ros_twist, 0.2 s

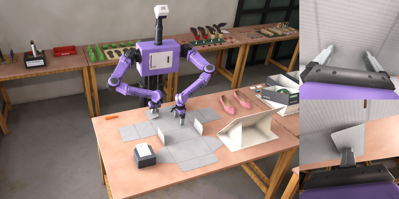R 314 -123 33, -32 -3 -95, 5 -100 1, 0. L 461 49 15, 0 0 -100, -100 -5 0, 94. Base. Camera 1867 -648 1255, -79 25 -56, 30 95 1

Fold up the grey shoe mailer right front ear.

right_twist: {linear: {x: -0.089, y: -0.007, z: 0.035}, angular: {x: -0.30, y: -0.06, z: -0.89}}
right_gripper: {position: 0.000}
left_twist: {linear: {x: 0.000, y: 0.000, z: 0.000}, angular: {x: 0.00, y: 0.00, z: 0.00}}
left_gripper: {position: 0.094}
cmd_vel: {linear: {x: 0.000, y: 0.000}, angular: {z: 0.00}}
